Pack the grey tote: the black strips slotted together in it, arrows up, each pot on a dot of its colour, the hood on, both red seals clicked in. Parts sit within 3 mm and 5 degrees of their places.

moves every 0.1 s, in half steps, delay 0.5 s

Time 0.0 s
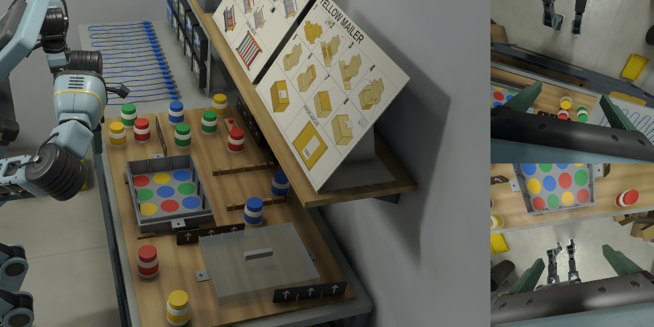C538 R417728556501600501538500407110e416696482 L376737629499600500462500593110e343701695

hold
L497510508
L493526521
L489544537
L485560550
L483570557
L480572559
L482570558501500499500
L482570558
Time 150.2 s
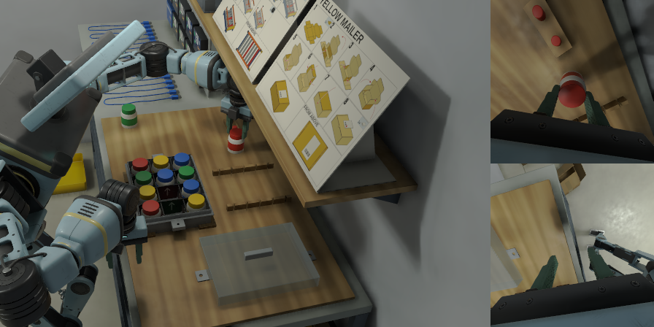C538 R446771490501600501404501471057e411716420 L514784648500600500588500453046e443732676

L449486418
L446488413
L445488414
L445484414e515484482
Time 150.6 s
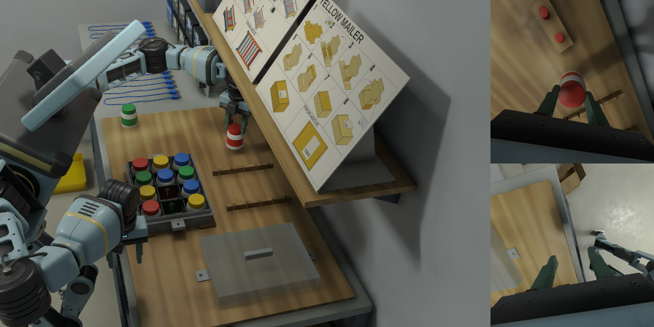C538 R446771490501600501404501471057e411716420 L510776643500600500588500453046e442727677

L447476417
L456466431
L464460442
L463462441
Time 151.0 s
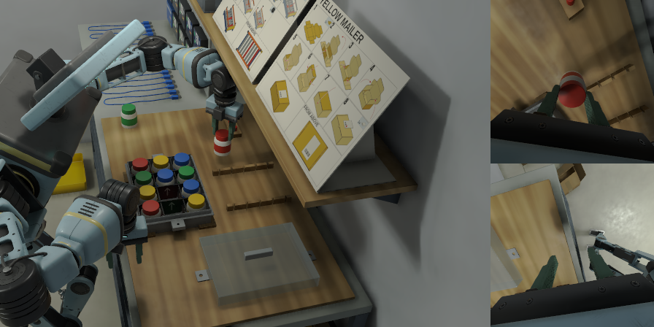C538 R446771490501600501404501471057e411716420 L499773625500600501588500453046e443727676

L454464429
L449476421e524476459
L446492415e528480449
L445498411e528480446
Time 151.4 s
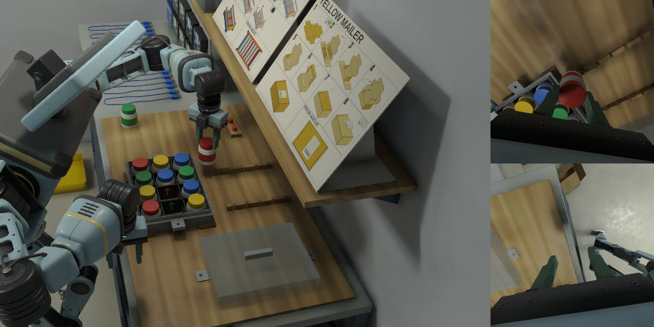C538 R446771490501600501404501471057e411716420 L489767609500600500588500453046e447723671

L446500415
L452504424
L460512438
L474516460
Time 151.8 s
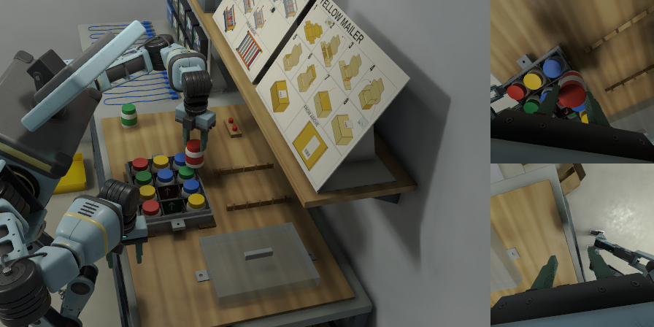C538 R446771490501600501404501471057e411716420 L478761593500600500588500453046e452718662

L489518480
L496516493
L497510497
hold
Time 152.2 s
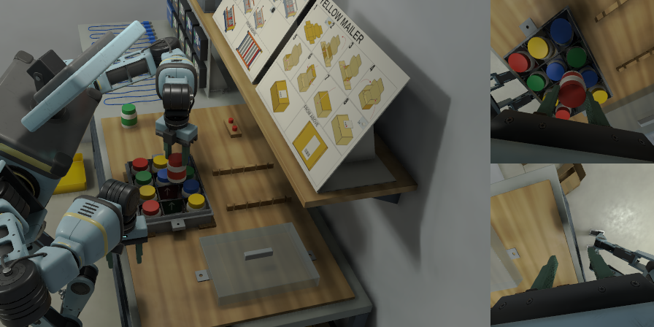C538 R446771490501600501404501471057e411717420 L467762575500600501588500453046e458716649

hold
L500500500
hold
hold
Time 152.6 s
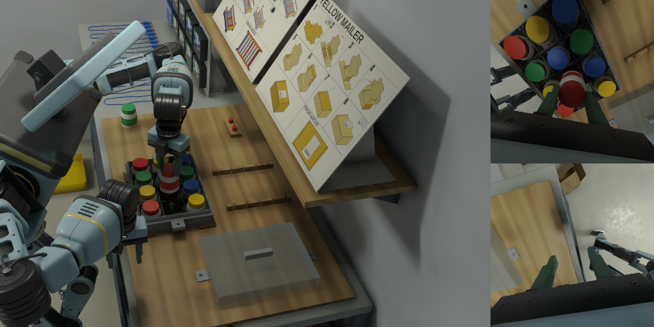C538 R446771490501600501404501471057e411717420 L465766571500600500588500453046e459717647

hold
L501512499
L503528500
L503536500
L501538501e501512501
L500544500
L500548500
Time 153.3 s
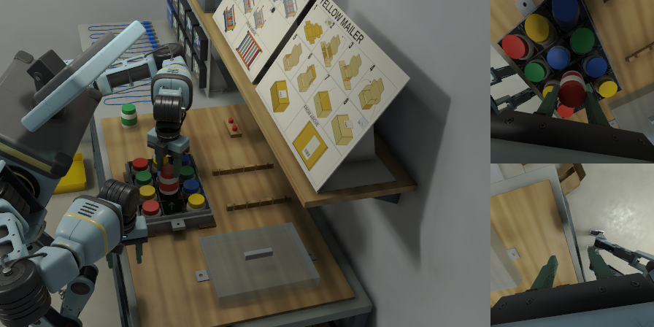C538 R446771490501600501404501471057e411717420 L465766571500600500588500453046e459718647

L500540500
L500526500
L500516500
L500510500500500500511
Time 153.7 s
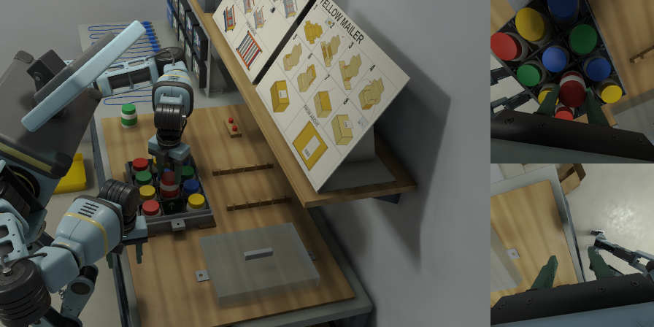C538 R446771490501600501404501471057e411716420 L465774571500600500588500453046e460722647

hold
hold
hold
hold
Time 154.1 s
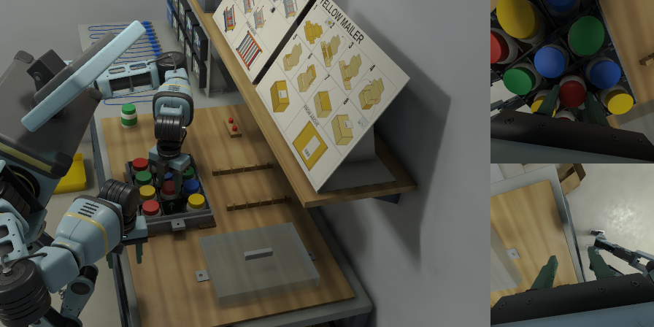C538 R446771490501600501404501471057e411717420 L465782571500600500588500453046e460726647

hold
L500476500
L500454500
L500450500
L500460500
L500476500
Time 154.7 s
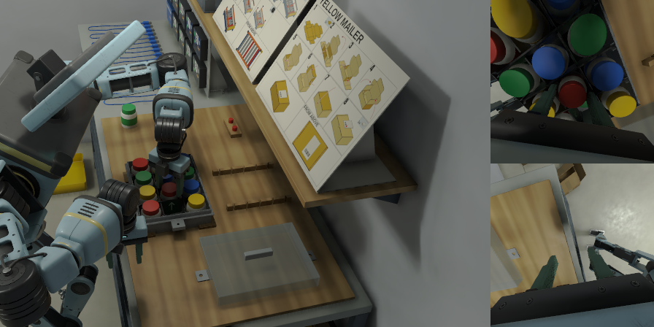C538 R446771490501600501404501471057e411717420 L465783571500600500588500453057e460726647

hold
hold
B500500501
B503496508
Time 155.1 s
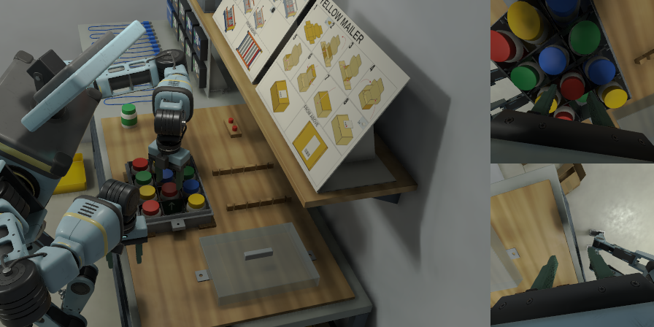C538 R446771490501600501404501471057e411717420 L465775571500600500588500453057e460722647

L500500500 B508489520
B513482533
B517476544
B521471553
B523469557
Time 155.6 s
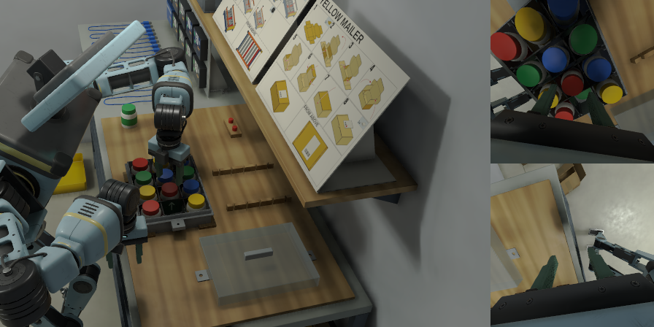C538 R446771490501600501404501471057e413717420 L465773571500600500588500453057e459721647

B523470557
B521472554
B518475548
B514481537
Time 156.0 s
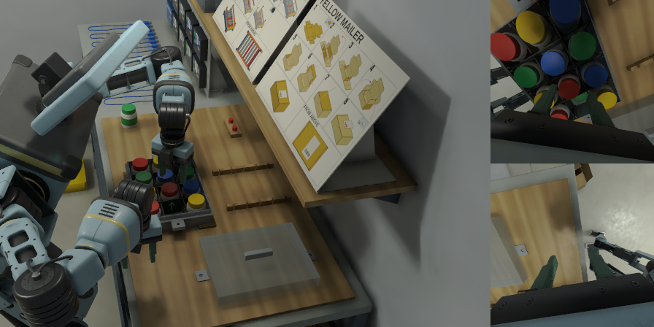C538 R459771491501600501408501461057e437716417 L469773574500600500593500463057e454721649

B509488524
B504495510
hold
hold
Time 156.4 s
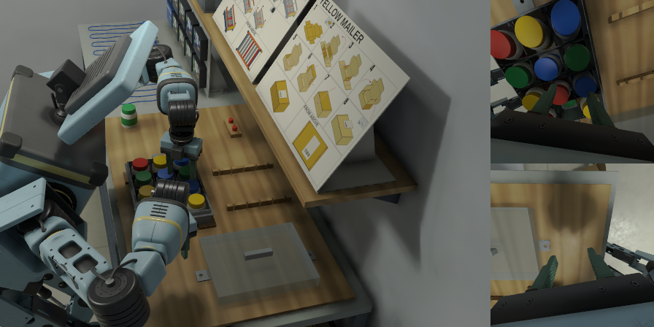C538 R479772495501600501416501446057e468716419 L474773578500600500598500480057e446721650

hold
hold
hold
hold
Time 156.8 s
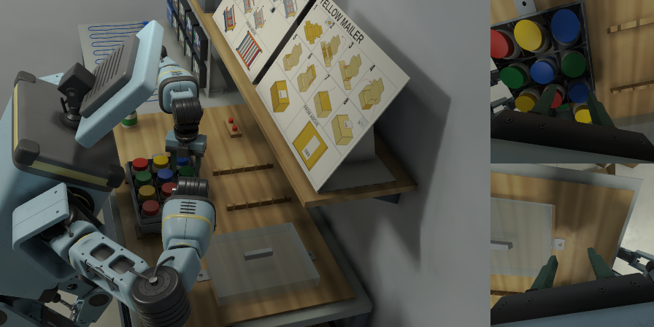C538 R486772498501600501420501441057e476717420 L476773580500600500599500486057e445721650

hold
L486500523500500500511
L472500548500502500500
L456500572500504500500
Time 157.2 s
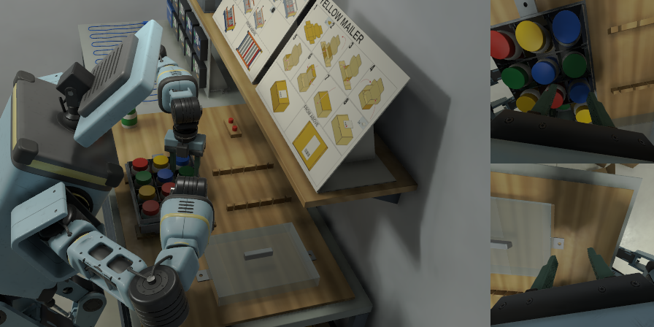C538 R485771498501600501419501441057e476717420 L476773580500600500599500486057e445721650

L448502586500506500500
L445502592500508500500e410506571
L445502592501510501500
L444500591501512501500
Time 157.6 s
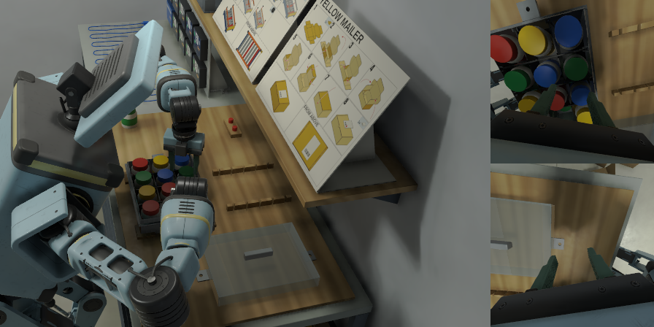C538 R485771497501600501419501441057e476717420 L473773585500600500599500485068e441722655

L444500594500512500500
L444502594501512501500
L445502592501512501500e383512533
L444500591501512501500
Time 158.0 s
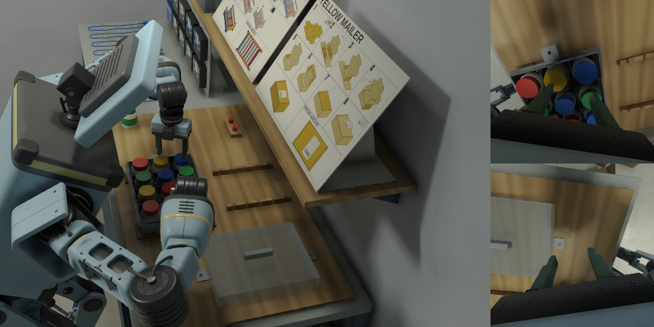C538 R485771498501600501419501441057e476717420 L461773605500600500598500479068e421724670

L442500592501512499500
L445502592501512499500
L445500592501510501500
L444500594501510501500
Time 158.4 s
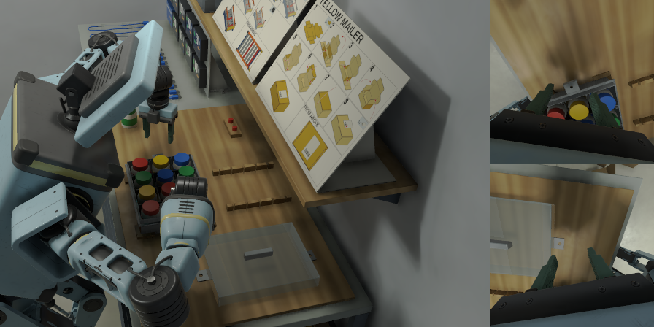C538 R485771498501600501419501441057e476717420 L448773625500600500595500470068e396728680

L444500591501512501500
L444500591501512501500
L448500589501510501500e425516476
L454502575e442514479
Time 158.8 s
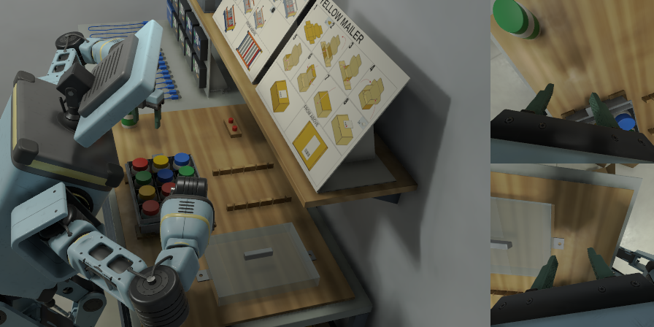C538 R485771498501600501419501441057e476717420 L436773645500600500592500462068e369732680

L465500558501502499500e459510482
L478500540501502499500e475506489
L486502523
L493500513
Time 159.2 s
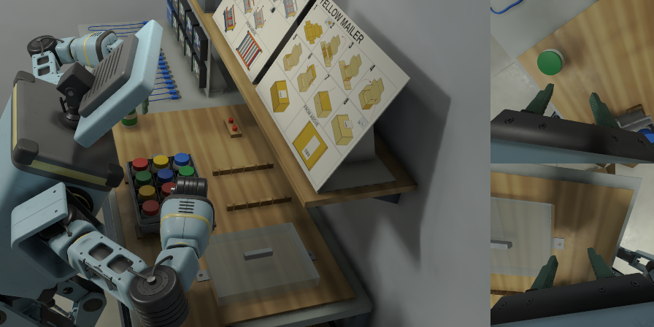C538 R485771498501600501420501441057e476717420 L424773665500600500589500454068e350735675

hold
L500500503
hold
L500500500
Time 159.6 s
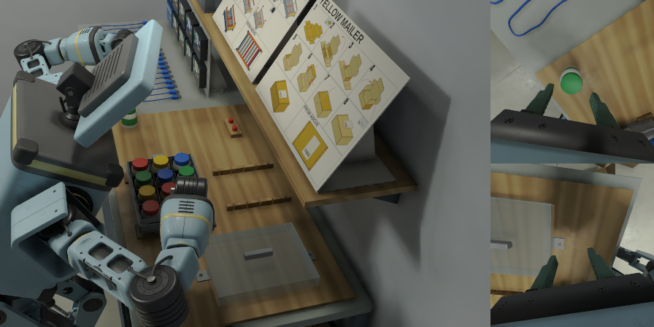C538 R485771498501600501419501441057e476716420 L418774674500600500588500453068e343737672

hold
L500502500
L500520497
L501540496
L503544497
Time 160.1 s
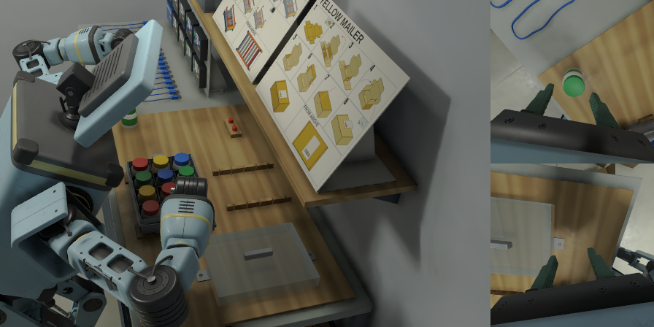C538 R485771498501600501419501441057e476716420 L418774675500600501588500453068e343737672

L501536499
L500524500
L500514500
L500506500
hold
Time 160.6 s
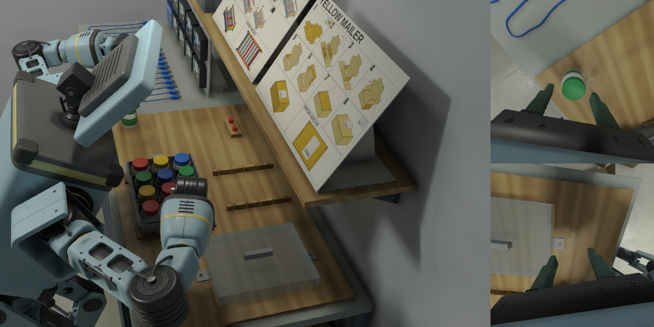C538 R485771498501600501419501441057e476716420 L418780675500600501588500453068e342737672

hold
L500500500500500500471
hold
hold
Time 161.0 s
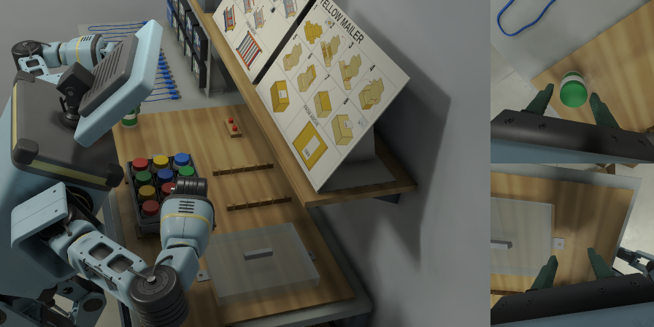C538 R485771498501600501419501441057e476716420 L418784675500600501588500453068e341736671

hold
hold
hold
hold
L500500500499500501490
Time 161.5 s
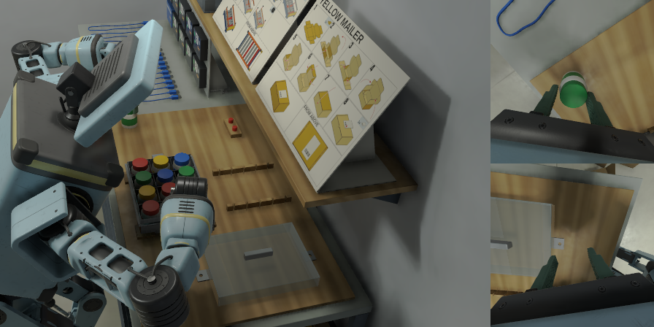C538 R485771498501600501419501441057e476716420 L418784675500600501588500453047e341736671

hold
L500500500500500500500
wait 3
L500476497
L501448493
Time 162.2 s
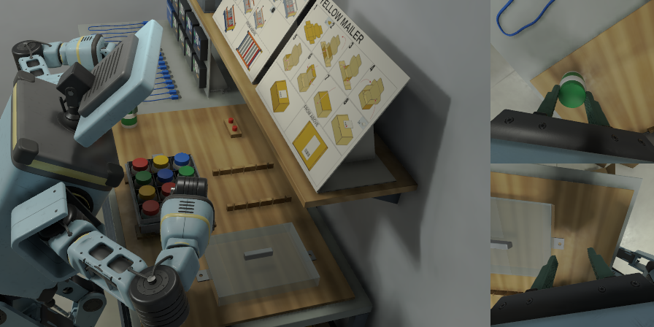C538 R485771498501600501419501441057e476716420 L418784675500600500588500453046e342736671

L511426475
L521420453
L529438431
L536460415
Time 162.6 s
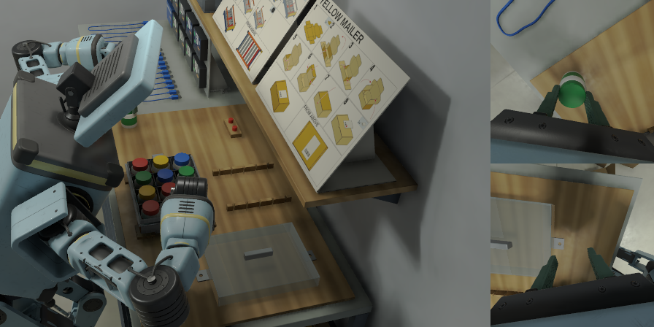C538 R485771498501600501419501441057e476716420 L418782674500600500588500453046e342736671

L541478405
L541488402
L542492404
Re499500499 L543494402e600476515
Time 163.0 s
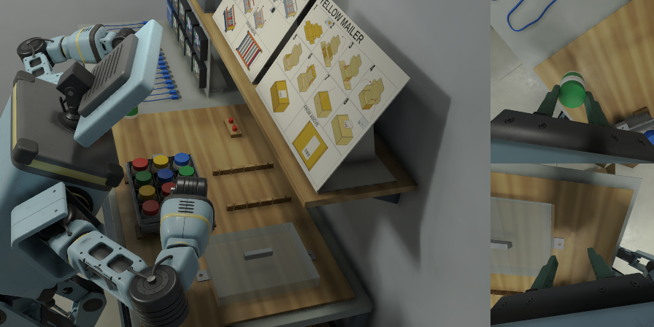C538 R485771498501600501419501441057e476716420 L422767665500600501588500453046e349734675

L543494402
L542492401
L542492401
L542492404
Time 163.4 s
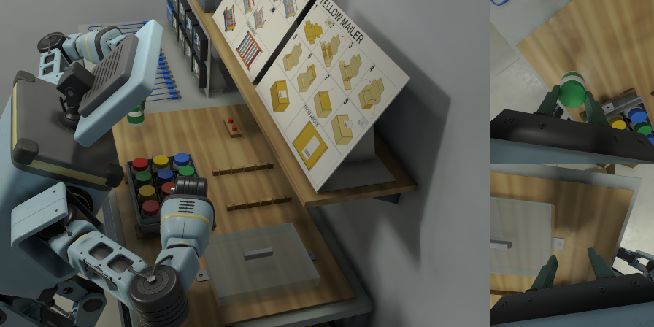C538 R485771498501600501419501441057e476716420 L431763644500600501588501453046e367731680

L542492401e620464467
L542492401e619464454
L543492402e612468447
L543492402e606472439
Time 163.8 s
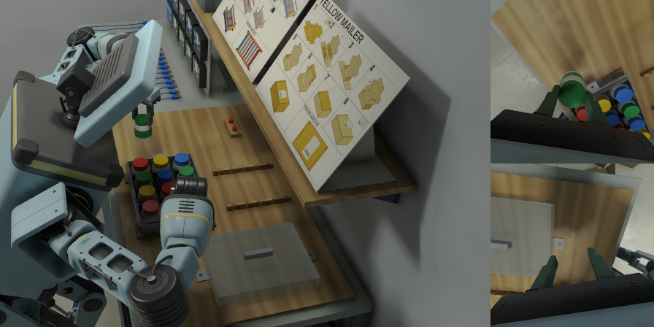C538 R485771498501600501419501441057e476716420 L440762623500600501588501453046e393725680

L542492404e597472430
L541492402e589474425
L541492402e582476418
L541492402e572478416
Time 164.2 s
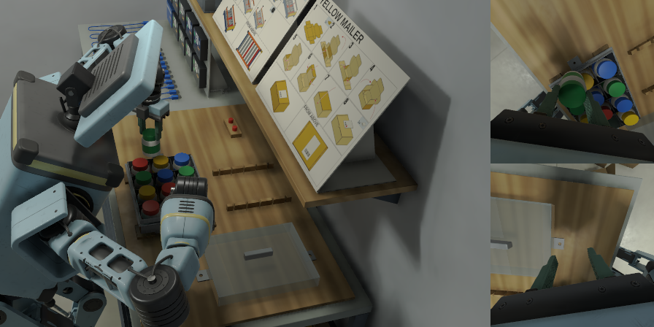C538 R485772498501600501419501441057e476716420 L449761602499600501588501453046e419717670

L541496405497500500500e563486414
L541500405e558494414
L536510415e546498422
L529522431e535504436
